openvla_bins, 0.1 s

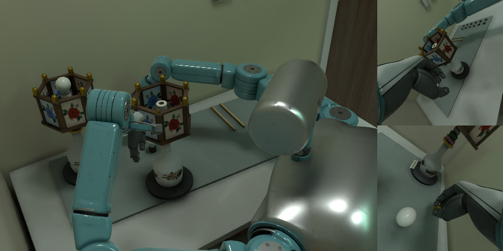R -177 -6 1396, 5 80 60, -99 11 -7, 6, tips 16 37 124, 24 59 125, 6 57 125. L -119 60 949, 5 80 60, -2 61 -80, 24, tips 15 -27 124, 24 -66 125, 6 -66 125. Base. Camera 927, -5 -80 -60

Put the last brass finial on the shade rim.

129 114 114 128 125 126 0 128 128 128 128 128 128 128 128 128 128 128 128 128 128 128 63 128 128 128 128 128 128 128 128 128 128 128 128
